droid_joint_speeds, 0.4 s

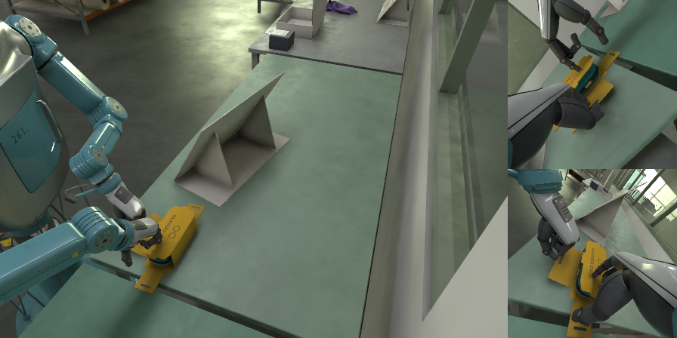R joints 56 63 -70 113 74 -47 -3, 423 -216 69, -10 3 -99, 64 76 -5, 49, tips 15 3 124, 15 91 125, 7 44 75. L joints 42 2 -79 100 5 -87 55, 367 -94 16, 0 8 -100, -90 44 4, 0, tips 35 -61 107, 21 -42 64, 5 -40 64. Torso joints 321. Base. Camera 672 -751 799, 3 75 -66, 100 -3 1

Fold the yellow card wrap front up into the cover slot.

[0.00, 0.00, 0.00, 0.00, 0.00, 0.00, 0.00, 0.50, 0.000, 0.000, 0.000, 0.000, -0.003, 0.001, 0.000, 0.000, 0.000, 0.03, 0.05, -0.12, 0.07, -0.44, 0.16, 0.18, 1.00, -0.002, -0.005, -0.011, 0.000, 0.000, 0.000, 0.000, 0.000, 0.000, 0.000, 0.000, 0.000, 0.000]
